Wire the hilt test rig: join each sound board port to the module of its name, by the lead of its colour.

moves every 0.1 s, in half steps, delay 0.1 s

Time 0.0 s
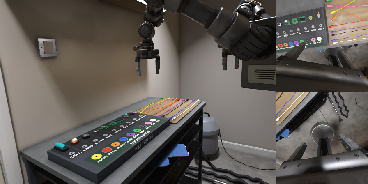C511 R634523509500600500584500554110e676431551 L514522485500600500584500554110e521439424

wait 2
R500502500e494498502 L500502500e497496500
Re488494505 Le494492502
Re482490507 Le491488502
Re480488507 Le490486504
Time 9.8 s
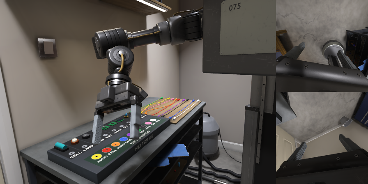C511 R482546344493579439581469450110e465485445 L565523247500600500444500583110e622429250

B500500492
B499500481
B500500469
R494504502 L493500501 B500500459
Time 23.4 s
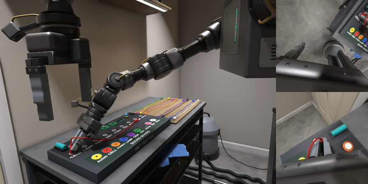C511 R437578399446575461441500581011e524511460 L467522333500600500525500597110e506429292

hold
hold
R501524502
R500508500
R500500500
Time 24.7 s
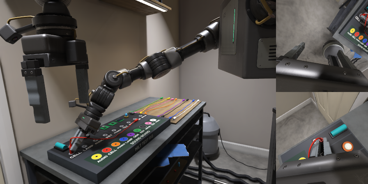C511 R436578399449578463441500581011e523509458 L466522333500600500525500597110e506429292

hold
hold
R505494506
R513482512
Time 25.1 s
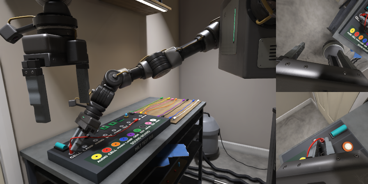C511 R437577399449578463441500581022e523509459 L466522333500600500525500597110e506429292

R527468522
R539456533
R551448546503496495500e501494587
R561446558511492485500e495472573
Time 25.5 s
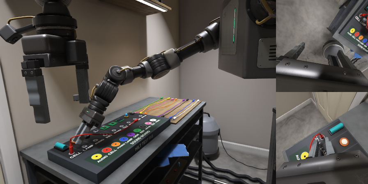C511 R442570404449578463441500581022e524511474 L466522333500600500525500597110e506429292

R566452567519486476500e485450550
R570460572527482466500
R571468576534478463540e471416504
R572476578535476461540e469408492
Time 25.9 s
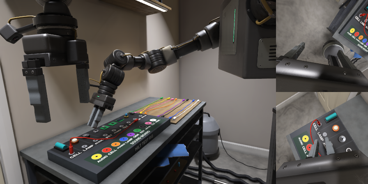C511 R456561417466589470433500575022e520499482 L466522333500600500525500597110e506429292

R572484583538476462540e474400491
R571492584540478463540e477400483
R571496584541478465532e479400473
R571500584542478466500e487408466
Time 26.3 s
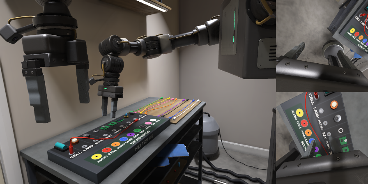C511 R470559433493599492422500563060e516481480 L466522333500600500525500597110e506429292

R568504584545478469500e489422454
R568508584546478471500e494444447
R564514580546478471500e495468436
R556524571546478474500e496486422
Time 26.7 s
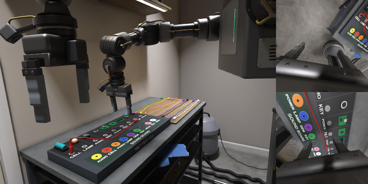C511 R483560450512597522413500550070e515469471 L466522333500600500525500597110e506429292

R540528553543480479500e501506409
R524532534538484483500e507528401
R513526515526488488500e507534420
R504512505
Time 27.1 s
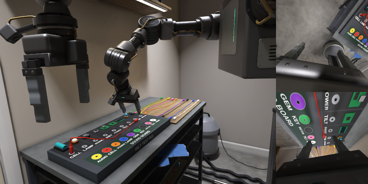C511 R491566459521585549408500539070e515473454 L466523333500600500525500597110e506429292

hold
hold
hold
R509510532504508499460
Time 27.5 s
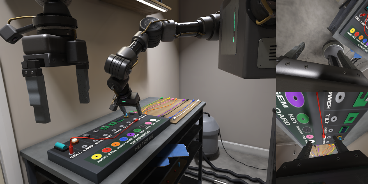C511 R491567460521583552407501537070e515473453 L466522333500600500525500597110e506429292

R515524561510516496460
R515550566512520495460
R512564545510518496460
R510554521506512498471
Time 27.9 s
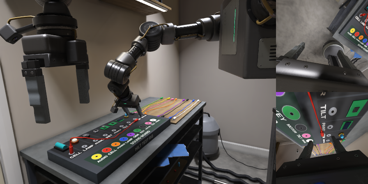C511 R493573470528579554411500546047e516484455 L466522333500600500525500597110e506429292

R504532505
R500514500
R500508500
hold
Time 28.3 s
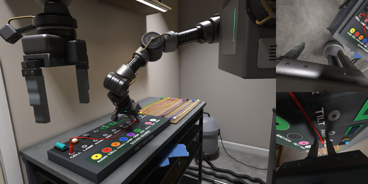C511 R494580471531578554413500550025e517489453 L466522333500600500525500597110e506429292

hold
hold
R501504502500500500475
hold
hold
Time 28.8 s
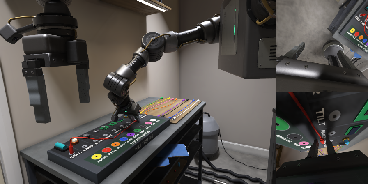C511 R494580471531578554413500550025e517489452 L466522333500600500525500597110e506429292

hold
hold
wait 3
R497488500
R496470495498500501500
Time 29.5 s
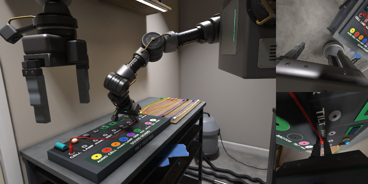C511 R494580471531578554413500550011e517488453 L466522333500600500525500597110e506429292

R490450482490504506500
R487440466478508511500e484408551
R478438445466512519500
R474446427458514525500
